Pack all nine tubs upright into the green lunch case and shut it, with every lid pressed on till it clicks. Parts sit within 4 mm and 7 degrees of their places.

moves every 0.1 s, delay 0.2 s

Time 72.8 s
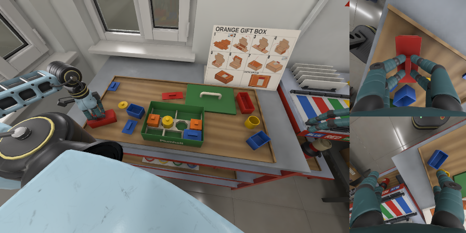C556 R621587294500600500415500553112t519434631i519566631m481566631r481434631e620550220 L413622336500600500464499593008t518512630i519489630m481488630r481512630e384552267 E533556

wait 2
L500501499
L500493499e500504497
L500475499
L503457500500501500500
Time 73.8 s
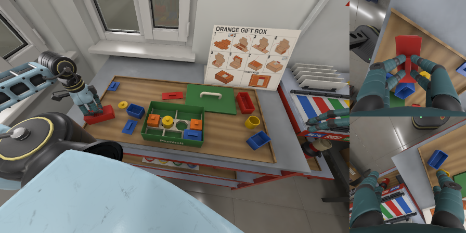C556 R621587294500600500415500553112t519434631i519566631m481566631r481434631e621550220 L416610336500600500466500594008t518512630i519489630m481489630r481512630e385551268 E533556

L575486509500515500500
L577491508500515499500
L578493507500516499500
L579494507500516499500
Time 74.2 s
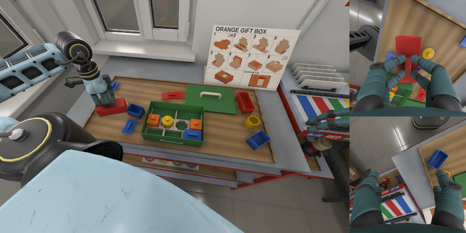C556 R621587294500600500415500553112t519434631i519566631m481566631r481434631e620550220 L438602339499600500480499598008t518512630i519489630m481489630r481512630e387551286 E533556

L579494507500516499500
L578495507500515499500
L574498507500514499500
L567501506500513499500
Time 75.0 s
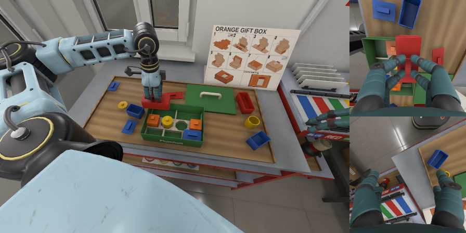C556 R620587294500600500415500553112t519434631i519566631m481566631r481434631e620550219 L483601344499600500511500599008t518512630i519489630m481489630r481512630e411550322 E533556

hold
hold
hold
hold
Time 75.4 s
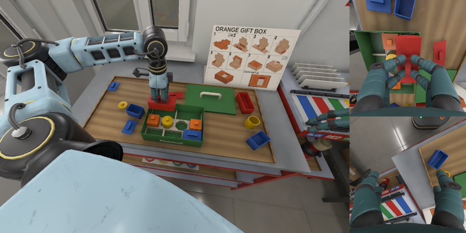C556 R621587294500600500415500553112t519434631i519566631m481566631r481434631e620550219 L486602345500600500513500599008t518512630i519489630m481489630r481512630e412551323 E533556

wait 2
L499506500
L499514500
L499527500
L499535499e501506501
L499537499e501505501
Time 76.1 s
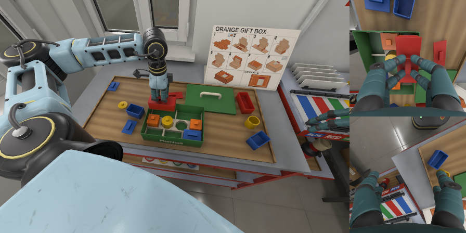C556 R621587294500600500415500553112t519434631i519566631m481566631r481434631e620550219 L486606345500600500513500599008t518512630i519489630m481489630r481512630e412552323 E533556

L500533498
L500526498
L500521498500500500500
L499513499
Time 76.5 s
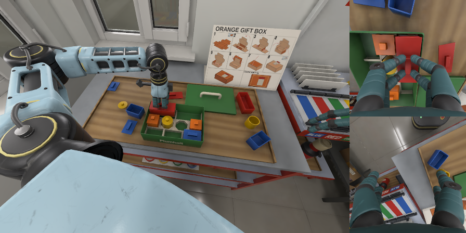C556 R621587294500600500415500553112t519434631i519566631m481566631r481434631e620550219 L486617345500600500513500599008t518512630i519489630m481489630r481512630e413553324 E533556

hold
hold
hold
L500499499t500491496i500515493m500515493r500485493
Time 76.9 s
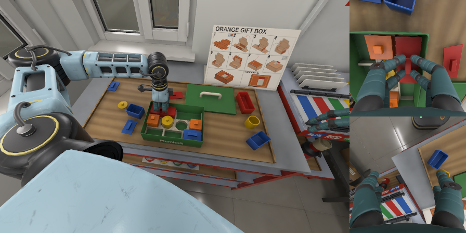C556 R621587294500600500415500553112t519434631i519566631m481566631r481434631e620550219 L486621345500600500513500599008t518512630i519489630m481489630r481512630e413554324 E533556

L500499498t500497499i500505498m500505498r500495498
L500498498t500501500i500499500m500499500r500501500
L499496498t500503500i500497500m500497500r500503500
L497490500500501500500t500505500i500495500m500495500r500505500
L493484503500504500500
L480480512500512500500i500496500m500496500
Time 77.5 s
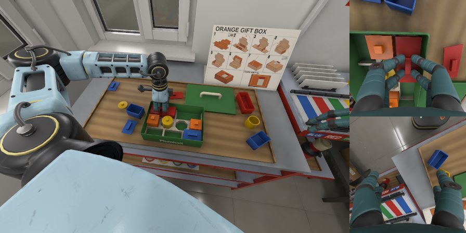C556 R621587294500600500415500553112t519434631i519566631m481566631r481434631e620550219 L486620345500600500513500599013t518515630i519486631m481486631r481515631e413554323 E533556

L464480523500521500500i500496500m500497500r500503500
L449486533500530500500t500501500m500497500
L438493540500536500500
L433498544500539500500t500501500
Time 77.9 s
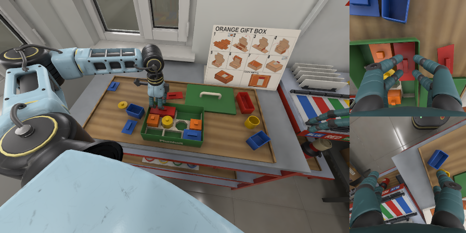C556 R620587294500600500415500553112t519434631i519566631m481566631r481434631e620550219 L478615349500600500527500596021t518518630i519482631m481482631r481518631e406552319 E533556

L431501545500541500500
L431502546500541500500t500501501
L431502545501542501500
L431502546501541501500
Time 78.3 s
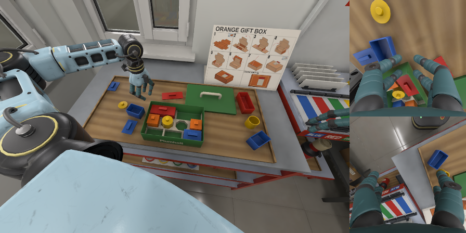C556 R621587294500600500415500553112t519434631i519566631m481566631r481434631e620550219 L458614364501600499565500576023t518519630i519481631m481480631r481519631e400552312 E533556

L430502545501541501500
L430502545501541501500
L431503545501541500500
L435505542501539500500
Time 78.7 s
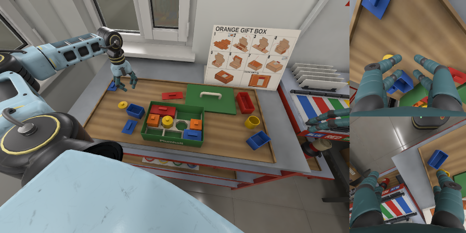C556 R621587294500600500415500553112t519434631i519566631m481566631r481434631e620550219 L432615380501600499594500533024t518520631i519480631m481480631r481520631e400552312 E533556

L441508538501536501500
L456510528502527501500e520503521
L471511518502518501500e516502516
L485508509
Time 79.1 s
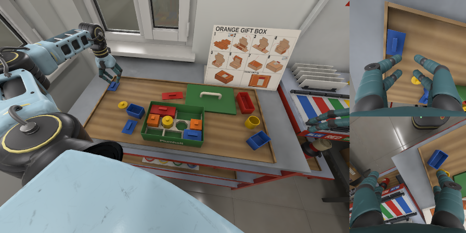C556 R621587294500600500415500553112t519434631i519566631m481566631r481434631e620550219 L414617392501600498600499497024t518520631i519480631m481480631r481520631e406553318 E533556

hold
hold
hold
hold
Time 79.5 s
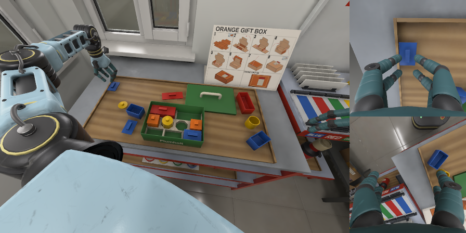C556 R621587294500600500415500553112t519434631i519566631m481566631r481434631e620550219 L409619396500600500599499486024t518520631i519480631m481480631r481520631e408553320 E533556

hold
hold
L501499498
hold
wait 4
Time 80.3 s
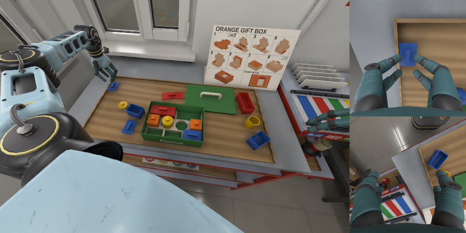C556 R621587294500600500415500553112t519434631i519566631m481566631r481434631e620550219 L409620396500600500599500486024t518520631i519480631m481480631r481520631e408553320 E533556

hold
L501505499
L501512499500501500500
L500520499
L500524499
L500524499
L500521499
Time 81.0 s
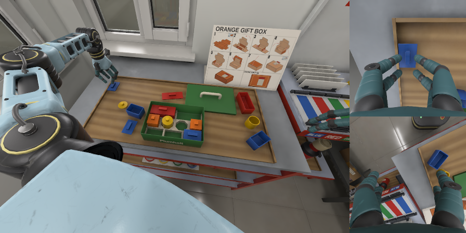C556 R621587294500600500415500553112t519434631i519566631m481566631r481434631e620550219 L409624396500600500599500485024t518520631i519480631m481480631r481520631e409555321 E533556

L500514499
hold
hold
hold
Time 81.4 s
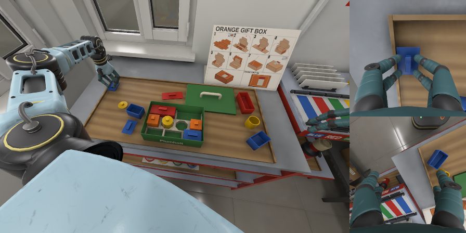C556 R621587294500600500415500553112t519434631i519566631m481566631r481434631e620550219 L409631396500600499599500485024t518520631i519480631m481480631r481520631e411557322 E533556

hold
Lt500494500i500504501m500504501r500496501
hold
Li500504500m500504500r500496500
Lt500494500i500505500m500506500r500495500
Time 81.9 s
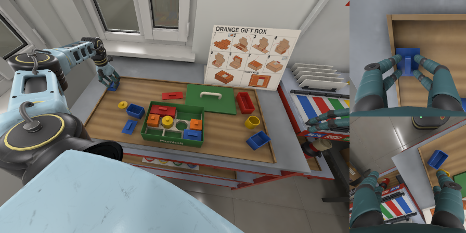C556 R621587294500600500415500553112t519434631i519566631m481566631r481434631e620550219 L409631396500600500599500485018t518516631i519483631m481482631r481517631e411557322 E533556

Li500506500m500506500r500494500
hold
Lt500496498i500505498m500504498r500496498
Lt500491496i500513494m500512494r500488494
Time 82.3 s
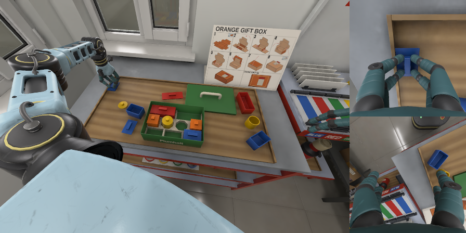C556 R621587294500600500415500553112t519434631i519566631m481566631r481434631e620550219 L409631396500600500599500485011t518512632i519486632m481486632r481513632e411557322 E533556

Lt500487493i500519490m500519490r500482490
Li500520490r500482491
L500495498t500487494r500482491
L500489498m500519491
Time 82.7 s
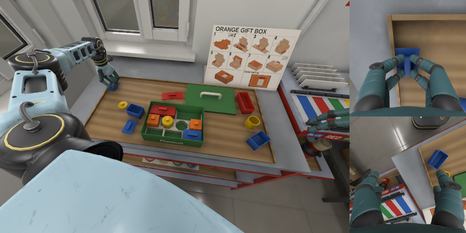C556 R621587294500600500415500553112t519434631i519566631m481566631r481434631e620550219 L409631396500600500599500485008t518511630i519487631m481488631r481512630e411557322 E533556

L502476497500499501500
L505461494500497501500
L516457485500489500500
L532463472500479500500
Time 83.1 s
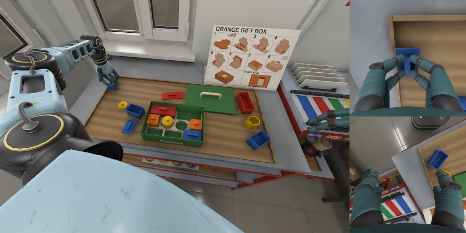C556 R621587294500600500415500553112t519434631i519566631m481566631r481434631e620550219 L410625396500600500599500486008t518511630i519487631m481488631r481511630e409555320 E533556

L547474460500470500500
L556482452500464500500
L560487449500461500500
L561490448499460499500
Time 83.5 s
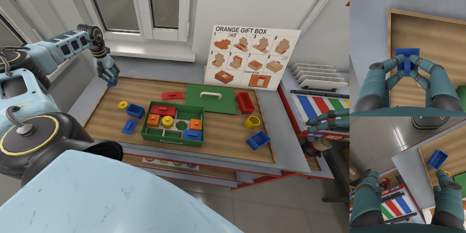C556 R621587294500600500415500553112t519434631i519566631m481566631r481434631e620550219 L420616388499600500600501508008t518511630i519487631m481488631r481512630e401552312 E533556

L561491448499460499500
L561491447499460499500
L561492447499460499500
L561492447499460499500
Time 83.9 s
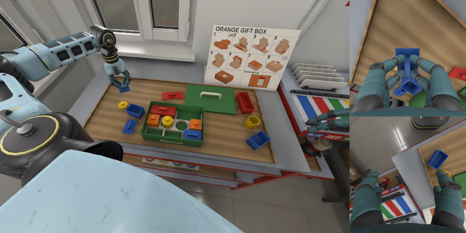C556 R621587294500600500415500553112t519434631i519566631m481566631r481434631e620550220 L439612372499600501586500550008t518511630i519487631m481488631r481511630e397551307 E533556

L559493449499462499500
L555495453499464499500
L545500461499471499500
L530507473498480499500
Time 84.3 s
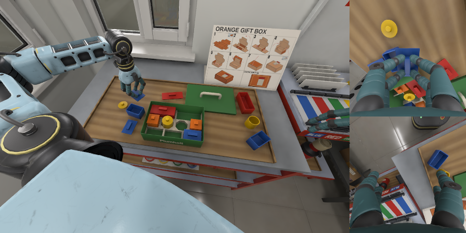C556 R621587294500600500415500553112t519434631i519566631m481566631r481434631e620550220 L461609354499600501553499585008t518511630i519487631m481488631r481511630e398551310 E533556

L517509484498489499500
L508507492499495499500
L503503496
hold
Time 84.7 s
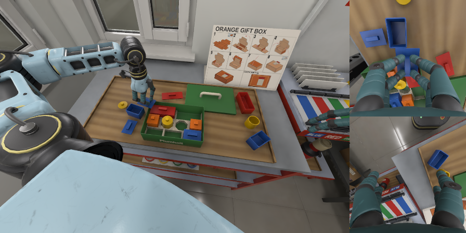C556 R621587294500600500415500553112t519434631i519566631m481566631r481434631e620550219 L468611348500600500537500593008t518511630i519487631m481488631r481511630e401552313 E533556

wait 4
L499500500t500488495i500520490
hold
hold
hold
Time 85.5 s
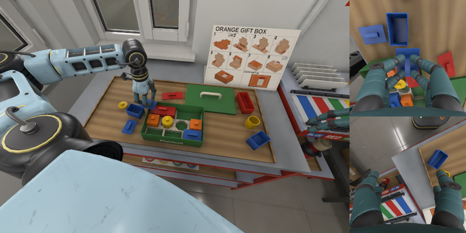C556 R621587294500600500415500553112t519434631i519566631m481566631r481434631e620550219 L469612347500600500537500593008t518511630i519488631m481488631r481512630e401552312 E533556

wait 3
L492500499
L483500499
L466502499
L453505500500501500500
L454510500
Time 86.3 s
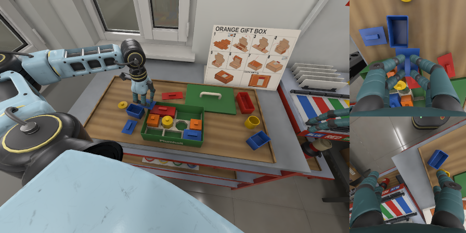C556 R621587294500600500415500553112t519434631i519566631m481566631r481434631e620550219 L464612347500600500537500593008t518511630i519488631m481488631r481512630e398551309 E533556

L464515500
L480517499
L491517499
L497516499500500501500
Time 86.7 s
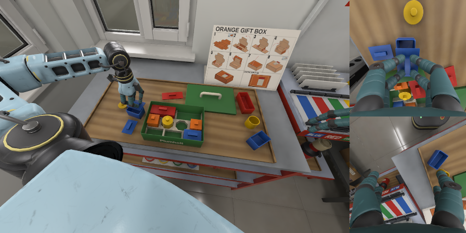C556 R621587294500600500415500553112t519434631i519566631m481566631r481434631e620550220 L452617348501600500537500593008t518511630i519488631m481488631r481512630e393549301 E533556

L499516499
L500515499
L500513499
L500510498
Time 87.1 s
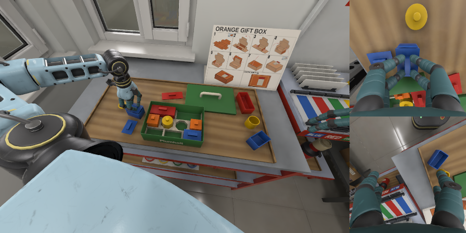C556 R621587294500600500415500553112t519434631i519566631m481566631r481434631e620550220 L451622348500600499537501593008t518511630i519488631m481488631r481512630e393549301 E533556

hold
hold
hold
hold
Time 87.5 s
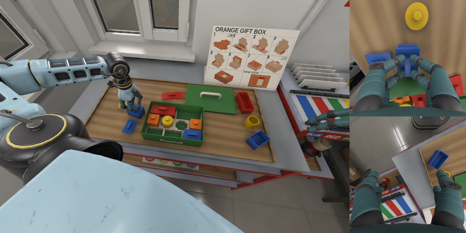C556 R621587294500600500415500553112t519434631i519566631m481566631r481434631e620550221 L451622348500600500537500593007t518511630i519488630m481488630r481512630e393550302 E533556

L500503499
L500495499
L500480499
L500463499
L500450498
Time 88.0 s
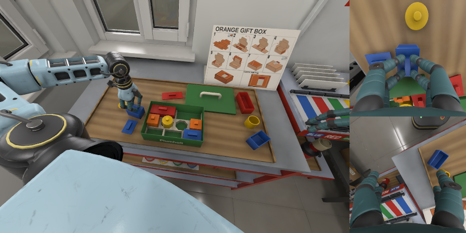C556 R621587294500600500415500553112t519434631i519566631m481566631r481434631e620550220 L451621348499600499537501593007t518511630i519488630m481488630r481512630e393549301 E533556

L500447498
L500456498
L500469499
L500483499
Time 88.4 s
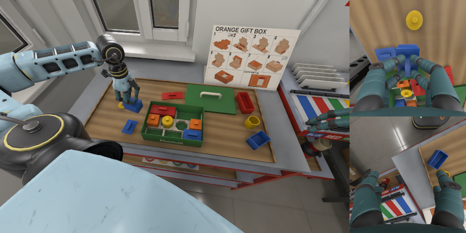C556 R621587294500600500415500553112t519434631i519566631m481566631r481434631e620550220 L451604348500600500537500593007t518511630i519488630m481488630r481512630e392548299 E533556

hold
L500496499
hold
hold
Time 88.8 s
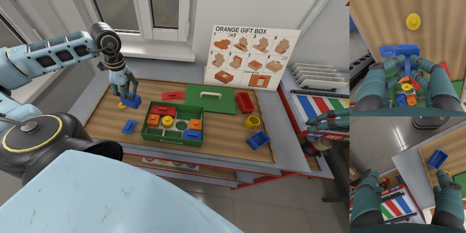C556 R621587294500600500415500553112t519434631i519566631m481566631r481434631e620550220 L451601347500600500537501593007t518511630i519488630m481488630r481512630e392548299 E533556

hold
B501497500
B503488500
B506475499
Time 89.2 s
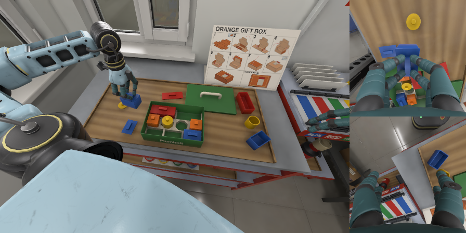C556 R621587294500600500415500553112t519434631i519566631m481566631r481434631e621550219 L451601348500600499537501593007t518511630i519488630m481488630r481512630e392548299 E533556

B509462499
B511451498
B513444498
B514439498
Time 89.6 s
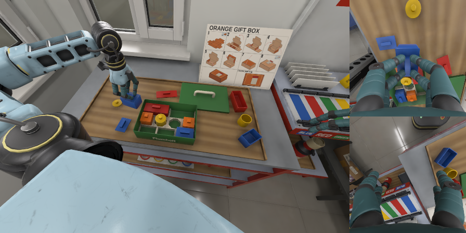C556 R622587294500600500415500553112t519434631i519566631m481566631r481434631e618550220 L452601347500600499537501593007t518511630i519488630m481488630r481512630e390548300 E533556

B515438498
B514439498
L499500499 B513444498
B511452499
